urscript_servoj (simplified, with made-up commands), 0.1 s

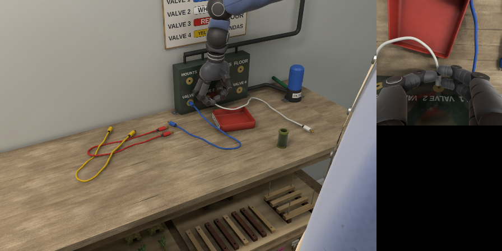R joints 79 58 -103 81 -62 -7 48, 801 -573 46, 11 -4 -99, 42 91 1, 3, tips 0 -16 160, 15 6 160, -15 14 160. Torso joints 880. Camera 99 365 650, 57 -64 -52, -76 -65 -3
servoj([1.3805, 1.0107, -1.7991, 1.4163, -1.0862, -0.1290, 0.8313])
rq_move(250)
set_thumb([0.000, -0.016, 0.160])
set_index([0.015, 0.006, 0.160])
set_middle([-0.015, 0.014, 0.160])
set_torso([0.880])

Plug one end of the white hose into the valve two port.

servoj([1.3801, 1.0056, -1.7981, 1.4048, -1.0859, -0.1258, 0.8261])
rq_move(255)
set_thumb([0.000, -0.002, 0.151])
set_index([0.015, -0.004, 0.155])
set_middle([-0.015, 0.003, 0.155])
